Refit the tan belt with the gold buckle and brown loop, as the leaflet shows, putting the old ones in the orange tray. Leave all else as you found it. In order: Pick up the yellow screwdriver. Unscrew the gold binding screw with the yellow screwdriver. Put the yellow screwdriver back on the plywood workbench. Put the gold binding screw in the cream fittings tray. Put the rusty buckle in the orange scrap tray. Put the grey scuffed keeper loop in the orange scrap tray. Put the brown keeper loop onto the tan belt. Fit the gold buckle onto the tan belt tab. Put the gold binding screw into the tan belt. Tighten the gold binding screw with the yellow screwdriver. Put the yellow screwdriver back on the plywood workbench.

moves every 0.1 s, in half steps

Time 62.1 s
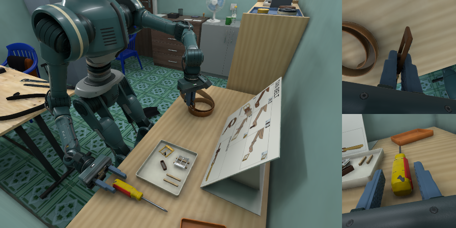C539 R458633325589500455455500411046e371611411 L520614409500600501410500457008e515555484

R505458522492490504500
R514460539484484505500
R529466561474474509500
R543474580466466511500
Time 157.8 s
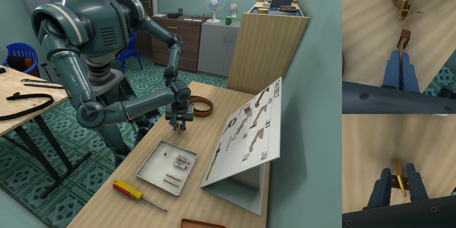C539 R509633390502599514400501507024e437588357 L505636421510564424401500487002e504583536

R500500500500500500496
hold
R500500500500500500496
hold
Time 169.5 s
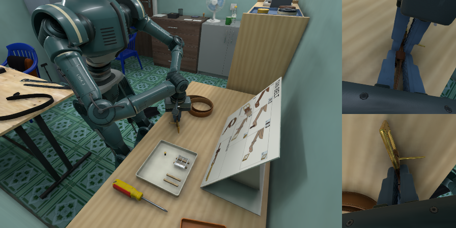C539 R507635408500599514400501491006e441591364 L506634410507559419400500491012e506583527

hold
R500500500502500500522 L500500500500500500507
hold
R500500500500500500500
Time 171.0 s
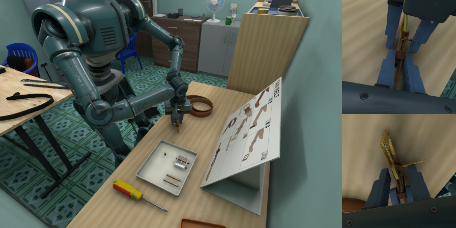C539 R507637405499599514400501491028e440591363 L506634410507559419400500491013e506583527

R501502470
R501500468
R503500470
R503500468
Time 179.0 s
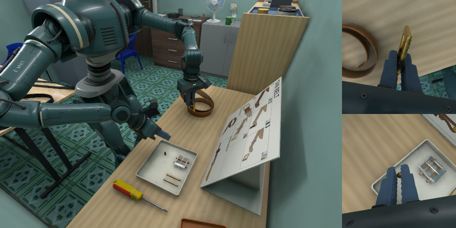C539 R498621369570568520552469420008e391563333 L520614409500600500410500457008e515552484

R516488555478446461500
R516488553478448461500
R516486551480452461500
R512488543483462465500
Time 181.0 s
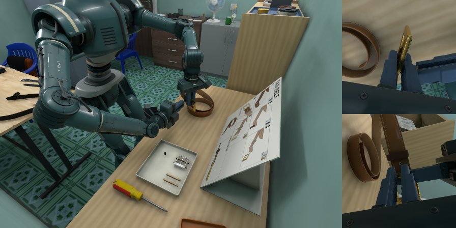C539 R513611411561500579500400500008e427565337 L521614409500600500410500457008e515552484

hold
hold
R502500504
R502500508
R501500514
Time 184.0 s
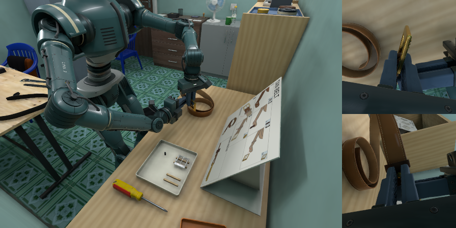C539 R516611417561501579500400500008e431567340 L521614410500600500410500457008e515552484

L500500500
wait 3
R500498502
R502498502
R502498502500500498500
R502500502
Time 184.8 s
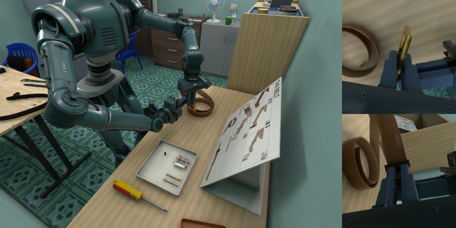C539 R516611417561501579500400501008e431567340 L521614410500600500410500457008e515552484

R502500502
hold
hold
R500498500500500500506
hold
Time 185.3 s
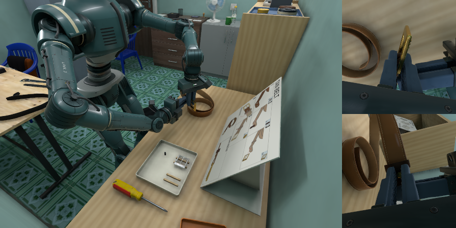C539 R517610418561500579500400500014e431567340 L521614410500600500410500457008e515552484

hold
hold
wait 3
R498502500
R496502498500500500505
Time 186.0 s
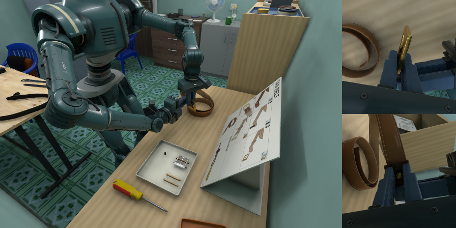C539 R516611417561500579500400500014e431567340 L521614410500600500410500457008e515552484

R492500496
R490500496
R484500491
R479498485502502502531
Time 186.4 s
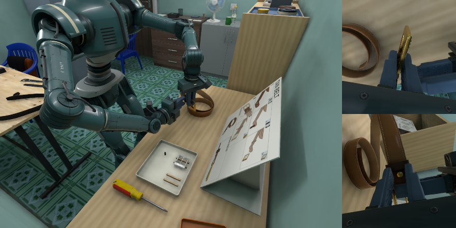C539 R513611416561500579500400500024e429567339 L521614410500600500410500457008e515552484

R471498473506504506500
R466496458510506510500
R464494452511508513500
R468494455511508513500
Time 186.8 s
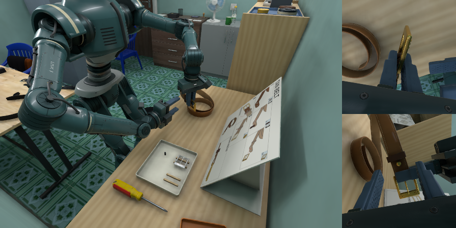C539 R507610408565500576507400494050e420564335 L521614409500600500410500457008e515552484

R475498465510508510500
R485498475506504506500
R495498488504502504500
hold
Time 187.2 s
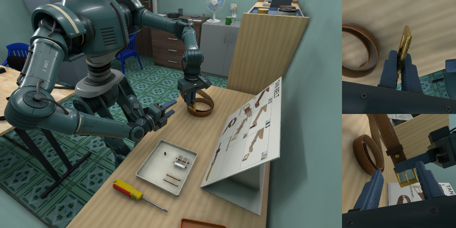C539 R503609402568500573513401488050e415562333 L521614410500600500410500457008e515552484

hold
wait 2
R500500502502500500500
R498498504506502500500
R498498504508504502500
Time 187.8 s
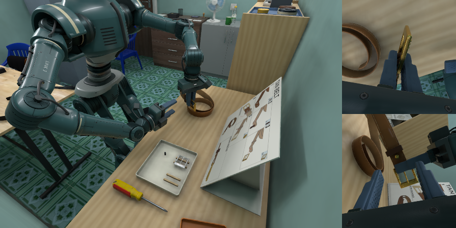C539 R503609403568498573513402486050e415562333 L521614410500600500410500457008e515552484

R498498506510504502500e488516503
R498496506512506503500
R496496504516508505500e480524505
R496494504518508505500e476528507
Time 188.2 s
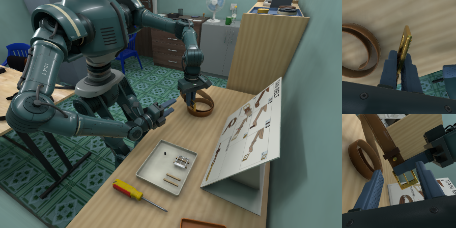C539 R503608404571494570514403478050e412566334 L521614410500600500410500457008e515552484

R496496502518510507500
R494494498520512507500e472526509
R492494494522512507500e464532510
R492496490522514507500e461530512
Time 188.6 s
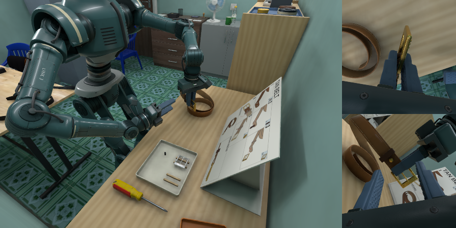C539 R502607404577488563517409463050e405573336 L521614410500600500410500457008e515552484

R491496486522516507500e459526512
R489498480524516509500e457524512
R487500473524518509500e453522514
R485500469522518509500e451520516
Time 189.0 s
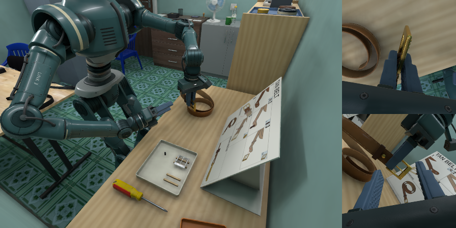C539 R499606400584483551517418445050e396578339 L521614410500600500410500457008e515552484

R482502463520518509500e449514516
R480504461520518509500e449512516
R478504457520520509500e447508516
R476504455518520509500e447502516
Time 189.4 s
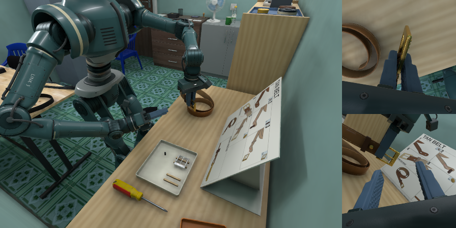C539 R495607390593483533513430429050e384580342 L521614410500600500410500457008e515552484

R474506453516518509500e449498516
R470506453516518511500e449494514
R470506455514518511500e451492514
R470506455512516509500e455490514
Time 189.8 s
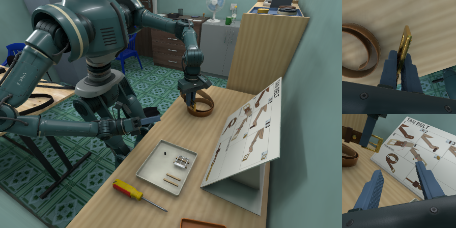C539 R488609379598488518508440420050e373579345 L521614410500600500410500457008e515552484

R470504457510514506500e459486512
R470502459508514506500e462482510
R470502463508514508500e464482510
R471502467506512508500e468482509
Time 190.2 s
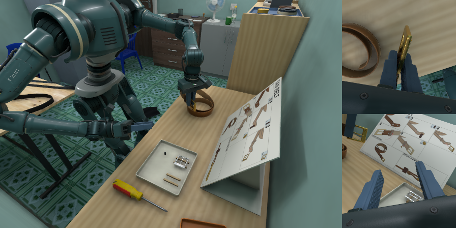C539 R481609370599493507502446416050e364575347 L521614410500600500410500457008e515552484

R475500469504510506500e472482509
R477500471504508504500e476482507 L500498500
R479500477504508504500e480484505
R483498481504506504500e482486505
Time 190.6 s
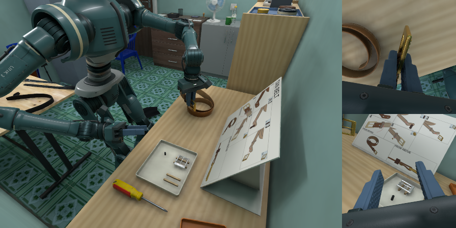C539 R476609364600497501499448414050e359570349 L521614410500600500410500457008e515552484

R485498483502504504500e484488505
R489498487502504502500e488490503
R492498492502504502500
R494500494
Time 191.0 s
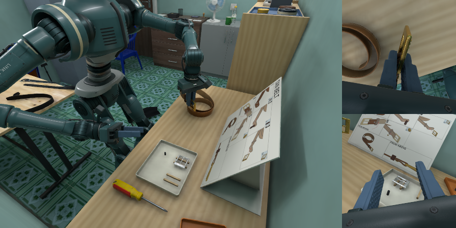C539 R473609361600500498498450413050e356568349 L521614409500600500410500457008e515552484

hold
hold
hold
R500500498
R500502492500504502500
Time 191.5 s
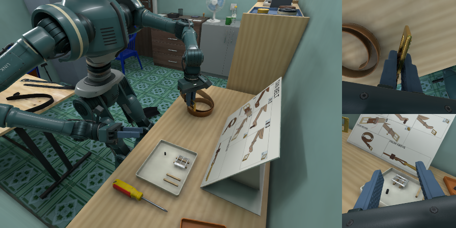C539 R473609361600500498498450413050e356567349 L521614410500600500410500457008e515552484

R503506482500508504500
R505510470502512504500e487524523
R506514456504518506500e482536535
R504518448506522510500e482540541
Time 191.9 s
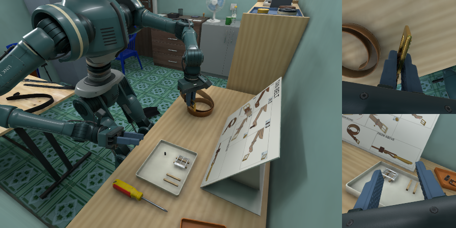C539 R474612352599505486490451413050e354572354 L521614410500600500410500457008e515552484

R499522442508524510500e482544551
R493526438512524511500e483550561
R485528437516524511500e485554571
R478528443520522507500e489556578
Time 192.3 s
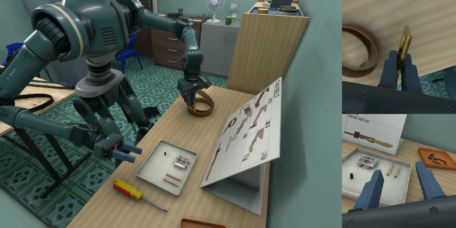C539 R472617339594515470478459411050e350583367 L521614410500600500410500457008e515552484

R472526453524518503500e494556584
R468524461524516499500e500554590
R463518468524512495500e506548590
R459514476522510489500e510542589
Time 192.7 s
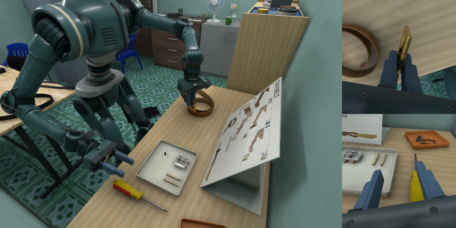C539 R464622331591519463468477408050e350595386 L521614410500600500410500457008e515552484

R459506486519510483500e514534585
R458500492515508481500
R458496494513508481500
R460492498509508480500e521518565
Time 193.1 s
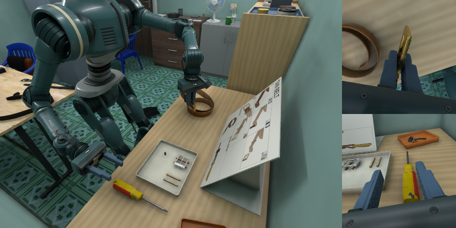C539 R455622329591510459460493409050e354601404 L521614410500600500410500457008e515552484

R464492500505506480500e520514555
R468492501503506482500
R478492499503506488500
R486496499500504494500
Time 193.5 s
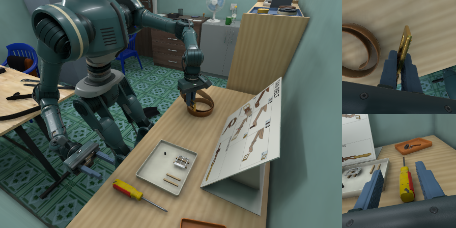C539 R449620329590501456456500410050e358603414 L521614410500600500410500457008e515552484

hold
hold
hold
R500506500
R502514500
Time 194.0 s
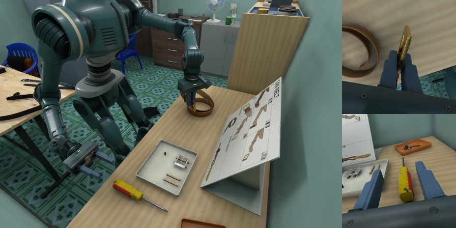C539 R448621329589500455455499411050e359604416 L521614410500600500410500457008e515552484

R502526500
R502538498
R502546498
R504548498
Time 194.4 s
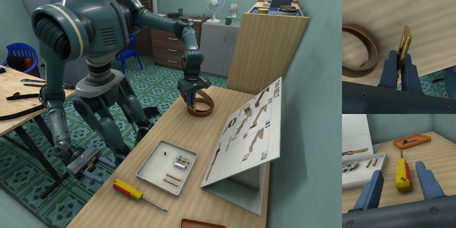C539 R449629329589500455455500411050e364607416 L521614410500600500410500457008e515552484

R504540500
R502530500
R500518500
R500508498
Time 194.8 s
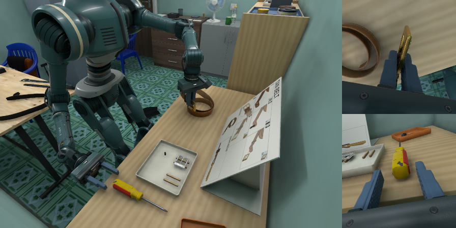C539 R450635329589500455455499411050e368609416 L521614410500600500410500457008e515552484

hold
hold
hold
R504500498
R510502494
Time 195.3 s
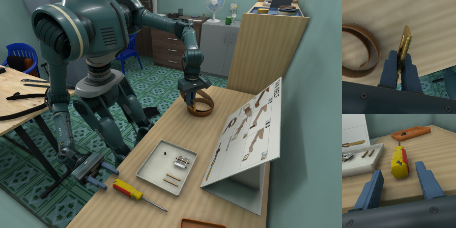C539 R450636329589500455455499411050e368609416 L521614410500600500410500457008e515552484

R520504491
R527506487
R529506485502500498500
R529504487
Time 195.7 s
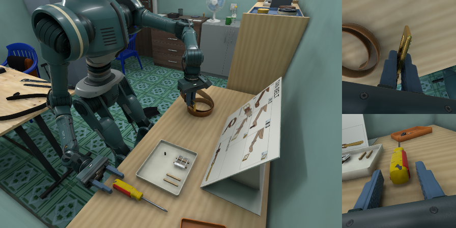C539 R455637326589500455455500411050e372611413 L521614410500600500410500457008e515552484

R520504489500500500500
R510502494500500500460
R504500498500500500460
R502500500500500500460
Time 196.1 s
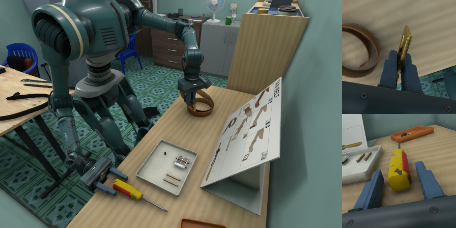C539 R458637324590499455455501410050e374612411 L521614410500600500410500457008e515552484

hold
hold
R498500500500500500460
R498500500500500500464
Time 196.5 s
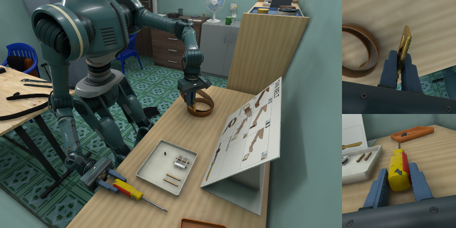C539 R458637324590500455455501410029e374612411 L521614410500600500410500457008e515552484

hold
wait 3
R500498500
R500494500
R500482502
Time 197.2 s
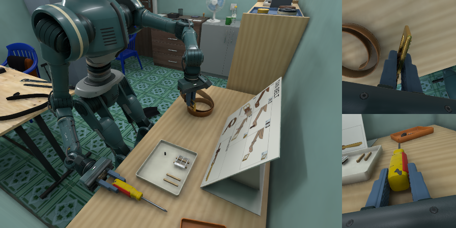C539 R458637324589500455455501411028e373612411 L521614409500600500410500457008e515552484

R498468508
R497454522498496500500
R496444538498492500500
R498442558498490500500
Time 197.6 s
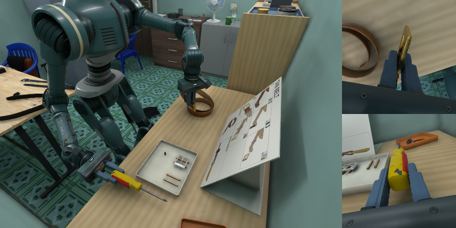C539 R458627329591500458458500409028e366608412 L521614410500600500410500457008e515552484

R503442580498484500500
R508448594496476500500
R516458601494466500500
R527468609492452500500e457470474
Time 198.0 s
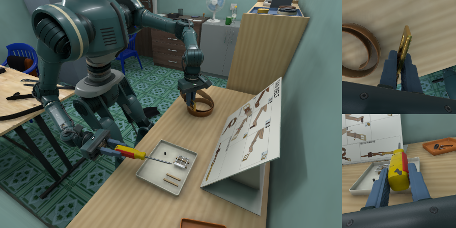C539 R459617346596500471471497404028e355601417 L521614410500600500410500457008e515552484

R535478612490444502500e466480446
R539486616490438500500e483490433
R537492616490438498500e499500428
R531494605490446498500e509504436
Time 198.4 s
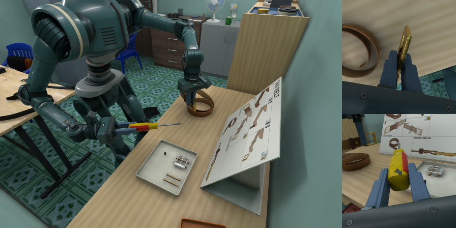C539 R468613374598499518518489402028e351598404 L521614410500600500410500457008e515552484

R526494595492454498500e514508451
R521496577494470498500
R516500557494484500500
R508500536496492500500
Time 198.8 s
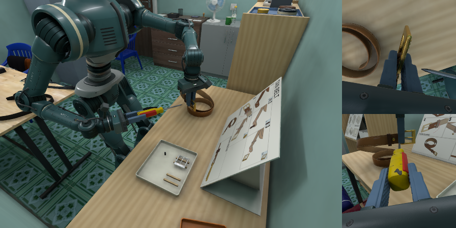C539 R472612390591500540540484410028e353600397 L521614409500600500410500457008e515552484

R505498520
R504498508
R502500502
hold
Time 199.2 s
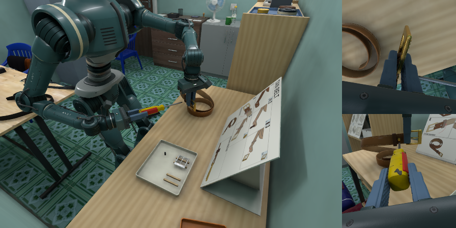C539 R473612395590500543542483411028e353600398 L521614410500600500410500457008e515552484

hold
hold
R506496502494500496500
R514492507490500494500
R516492509488500493500
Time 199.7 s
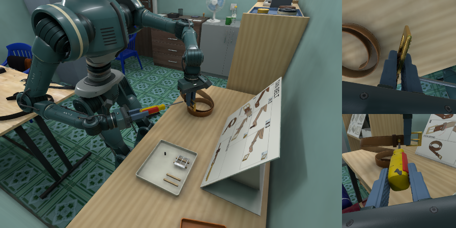C539 R475611395590500543542479412028e355601398 L521614410500600500410500457008e515552484

R514494507488500495500
R510496502
R504498500498500498500
hold
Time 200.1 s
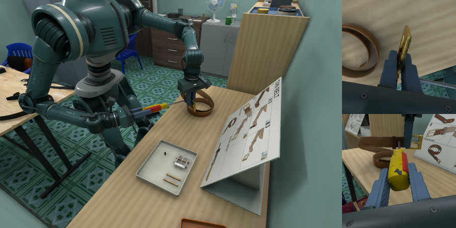C539 R477610396590500543541473413028e356602397 L521614410500600500410500457008e515552484

hold
hold
R500502502
R502502504
R506502506
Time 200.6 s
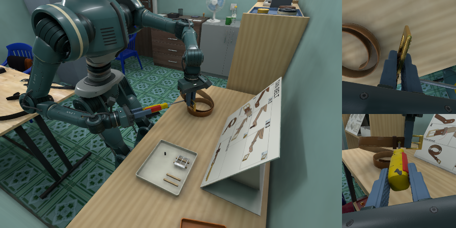C539 R477610397590500543541473413028e356602398 L521614410500600500410500457008e515552484

R510500504
R510500504
R510500504
hold
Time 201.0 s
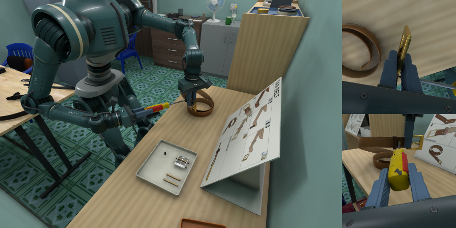C539 R479611397590500543541473413028e357603397 L521614410501600500410501457008e515552484

hold
hold
R504498502502500502500
R504498502510500504500
R504500502520500509500
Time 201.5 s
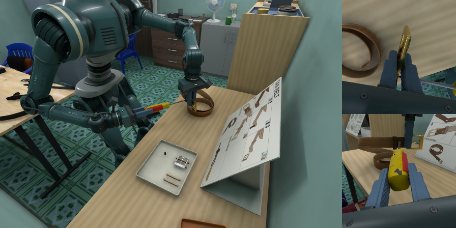C539 R479610397590500543542477412028e357603397 L522614410501600500410501457008e515552484

R504500502531500515500
R504498502539500520500
R504498502551500526500
R504498502563500531500
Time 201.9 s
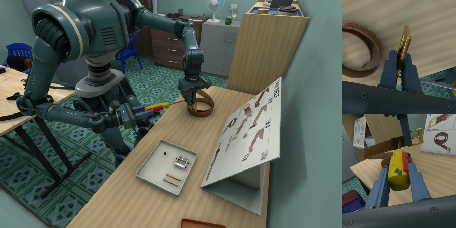C539 R479610397590500543543503410028e356601393 L522614410501600500410501457008e515552484

R504500502573500535500
R504500502578500537500
R504498502582500540500
R504498502582500542500
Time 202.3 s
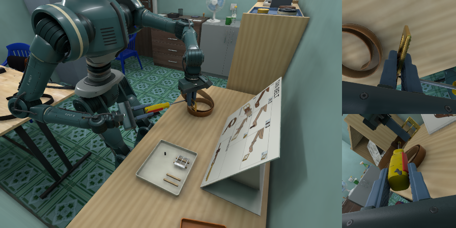C539 R479610397590499543532567433028e355598385 L522614410501600500410501457008e515552484

R504498500582500542500
R506500500582500540500
R506500500582500540500
R504498502582500542500
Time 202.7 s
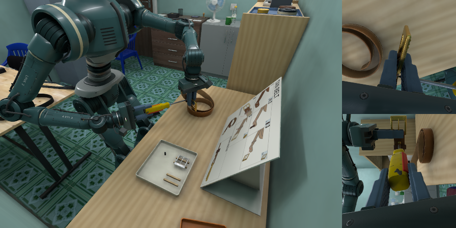C539 R479610397590499543507599488028e356595376 L522614410501600500410501457008e515552484

R504498502582500542500
R504500502582500542500
R504500500582500540500
R504500500582500540500
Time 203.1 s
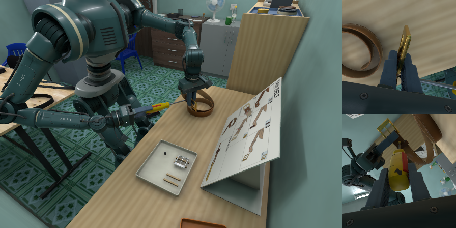C539 R479611397590499543478584549028e357590368 L522614410501600500410501457008e515552484

R504500502582500542500
R506500502582500542500
R504500502582500542500
R504500502582500542500
